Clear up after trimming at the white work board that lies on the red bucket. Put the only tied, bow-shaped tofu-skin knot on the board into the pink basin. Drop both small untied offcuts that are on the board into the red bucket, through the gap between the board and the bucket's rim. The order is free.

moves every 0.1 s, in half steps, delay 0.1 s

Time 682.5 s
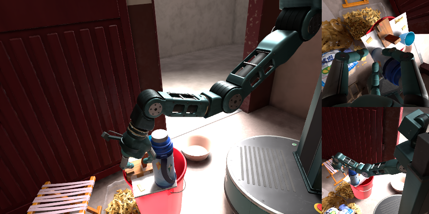C527 R470618375488592538567480571039t500472652i524514652m476514652e549574392

hold
hold
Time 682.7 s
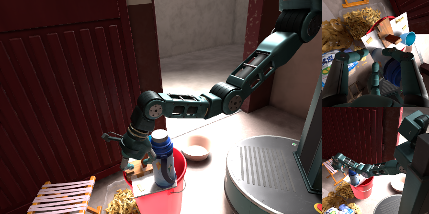C527 R470618375488592538567480571039t500472652i524514652m476514652e549575392

R500508500
R500520500e500518500
R500536500e500536500
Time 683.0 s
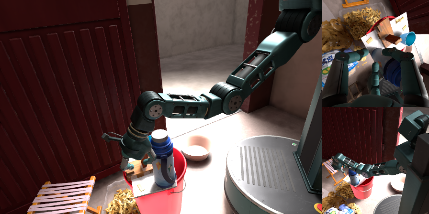C527 R470619375488592538567480571039t500472652i524514652m476514652e549575392

R500548500e500546500
R500552500e501546502
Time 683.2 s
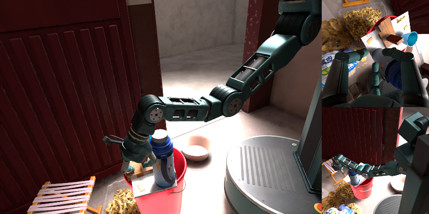C527 R470622375488592538567480571039t500472652i524514652m476514652e549578392

R500548500e501544502
R500544500e500542500
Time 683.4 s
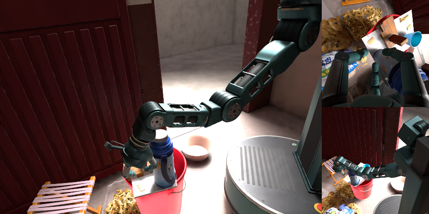C527 R470628375488592538567480571039t500472652i524514652m476514652e549583392

R500540500e500542500
R500540500e500542500
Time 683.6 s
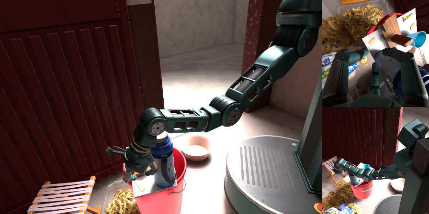C527 R470633375488592538567480571039t500472652i524514652m476514652e549588392

R500532500e498540501
R500516500e497526499
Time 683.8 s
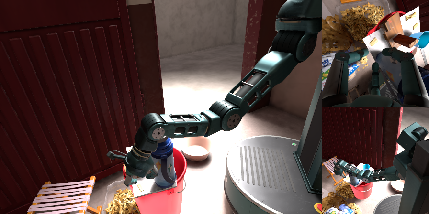C527 R470637375488592538567480571039t500472652i524514652m476514652e549592392

hold
hold
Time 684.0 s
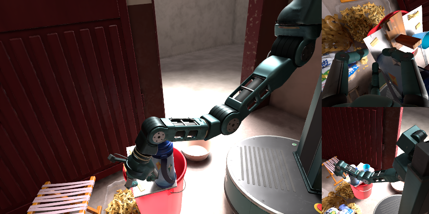C527 R470639375488592538567480571039t500472652i524514652m476514652e549596392

hold
hold
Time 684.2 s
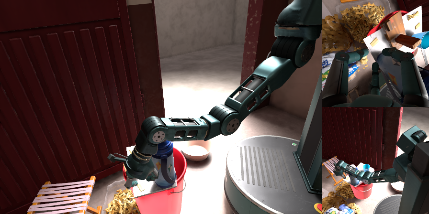C527 R470639375488592538567480571039t500472652i524514652m476514652e549595392

R493522509503500501500
R487544517507498503500
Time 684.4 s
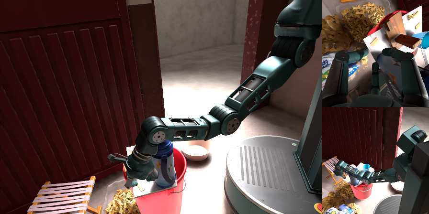C527 R470639375488592538567480571039t500472652i524514652m476514652e549595392

R481560527512498505500
R480564533513498506500
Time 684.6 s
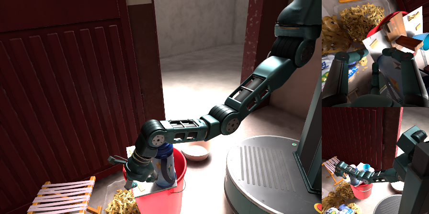C527 R469643377487591540567479571039t500472652i524514652m476514652e549596393

R484560533510496506500
R491554528507496503500
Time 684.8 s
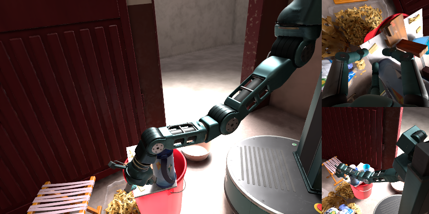C527 R467650381485588544567476570039t500472652i524514652m476514652e548595393

R497542518
R499528510
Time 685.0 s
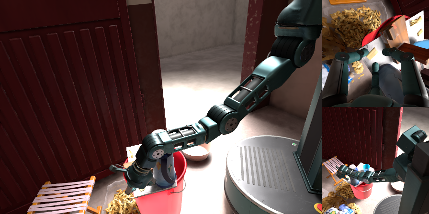C527 R466656384483587546566475571039t500472652i524514652m476514652e548596394

R498514504
hold
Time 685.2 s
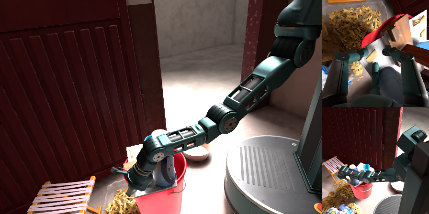C527 R466659385483587546566475571039t500472652i524514652m476514652e548596395

R501502502502500499500
hold
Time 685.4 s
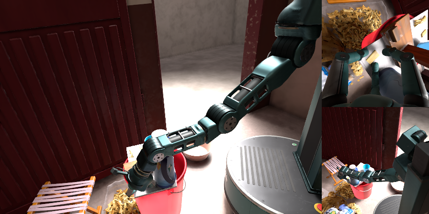C527 R465659385483587546566475571039t500472652i524514652m476514652e548595395

Rt500499501
R500502500500500500500
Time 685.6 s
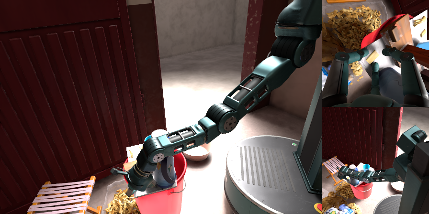C527 R465659385483587547566475571039t500472652i524514652m476514652e547595395

Ri499499500m501499500
Rt500504499i494497498m506497498
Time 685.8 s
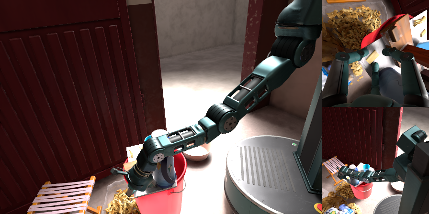C527 R465659385483587547566475571039t500472652i524514652m476514652e547595395

Ri494496498
Rt500504499m506497498
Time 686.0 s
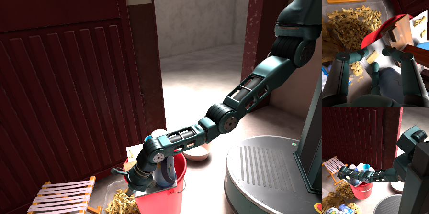C527 R465659385483587547566475571036t500473652i523513652m477513652e547595395

Ri497498499
R500500500t500502500i498499500
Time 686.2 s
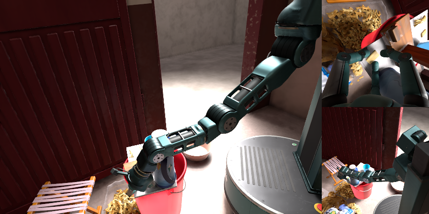C527 R465660385483587547566475571028t500476651i519511651m481511651e548595395

Ri498499500m502499500
Rt500502500i498499500m502499500
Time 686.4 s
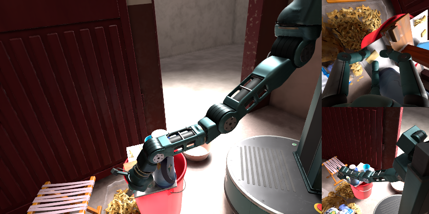C527 R465660385483587547566475571026t500477651i518510650m483510650e547595395

Rt500498501i502501502m497502502
Rt500502500i498499500m501499500
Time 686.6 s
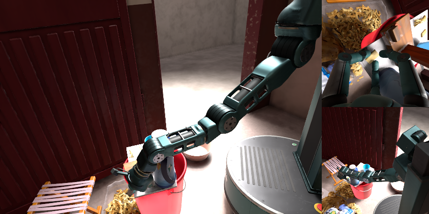C527 R465660385483587547566475571023t500478651i517510651m484509650e547595395

Rt500500501i501501502m498501502
Ri499500500m501500500
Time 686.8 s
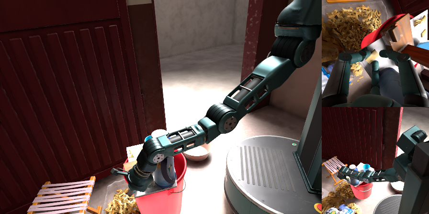C527 R465660385483587547566475571025t500478652i518510652m482510651e547595395

R500502500t500503499i496498499m504498499
Rt500504499i495497498m505497498
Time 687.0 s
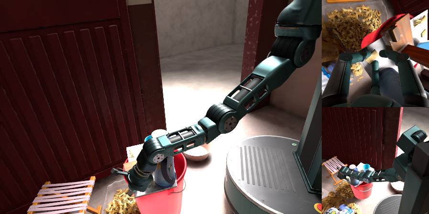C527 R465660385483587547566475571025t500479652i517510652m482510652e547595395

Rt500503499
Rt500502499
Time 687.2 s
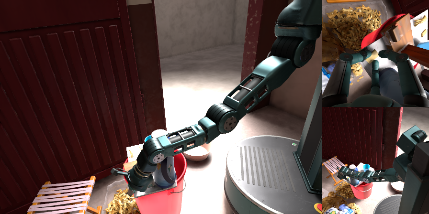C527 R465660385483587547566475571019t500481651i514508651m485509651e547595395

Rt500502500i498499500m502499500
hold
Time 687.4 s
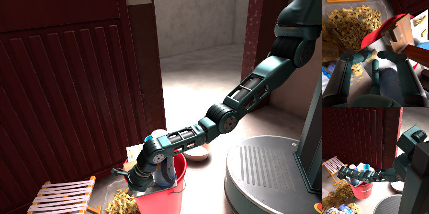C527 R465660385483587547566475571015t500482651i513507650m487508650e547595395

Rt500501500
hold
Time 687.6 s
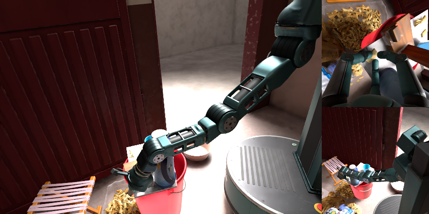C527 R465660385483587547566475571014t500483651i512507650m487507651e547595395

R500498500
R502490499
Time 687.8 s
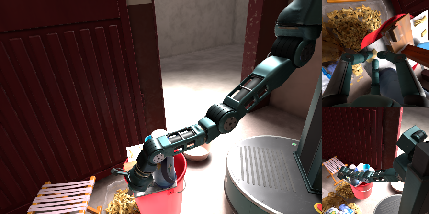C527 R465660385483587547566475571013t500484651i512507651m487507651e547595395

R501480497
R501472495
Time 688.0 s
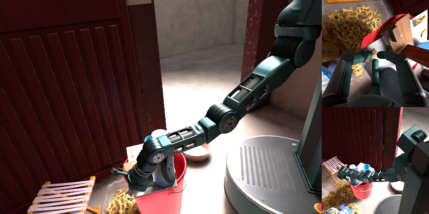C527 R465659385483587547566475571013t500483651i511507650m488507651e548595395

R501466495
R503462493
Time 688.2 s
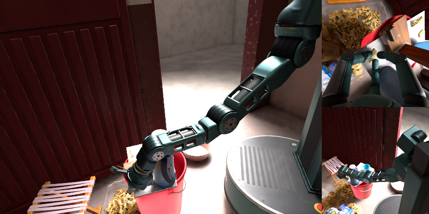C527 R466656384483587547566475571013t500483651i511507650m488507651e548596395

R501468495
R501484497
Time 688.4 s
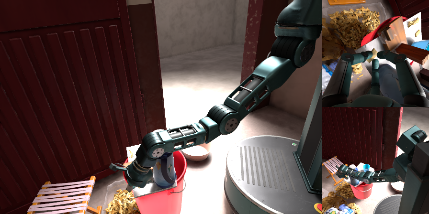C527 R466652384483587547566475571013t500483651i511507650m488507651e548596394

hold
hold
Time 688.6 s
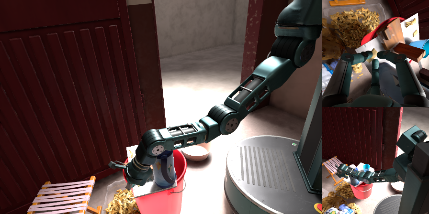C527 R466650383483587547566475571013t500483651i511507650m488507651e548596394

R487474505497502499500
R471448515493504500500
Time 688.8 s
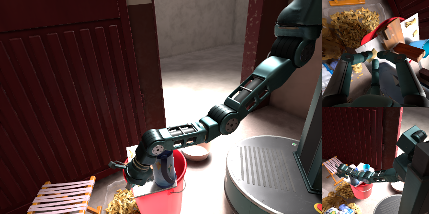C527 R466650383483587547566475571013t500483651i511507650m488507651e548596394

R455438538487508498500
R453444565485508495500
